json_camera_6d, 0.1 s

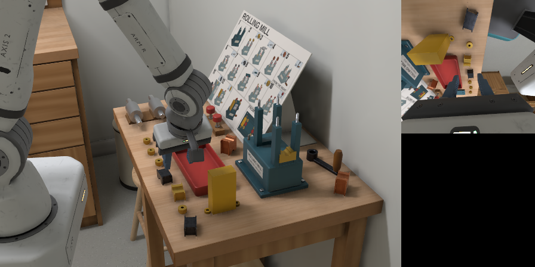R -48 58 1081, -11 59 80, -93 23 -30, 43. Base. Camera 1551, -3 -87 -49
{"arm": {"position": [-0.048, 0.058, 1.081], "rotation": [0.362, 0.773, -0.522, -0.925, 0.229, -0.302], "gripper": 0.043}, "base": [0.000, 0.000, 0.000]}

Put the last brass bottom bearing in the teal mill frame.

{"arm": {"position": [-0.055, 0.089, 1.107], "rotation": [0.229, 0.821, -0.523, -0.969, 0.144, -0.198], "gripper": 0.043}, "base": [0.000, 0.000, 0.000]}
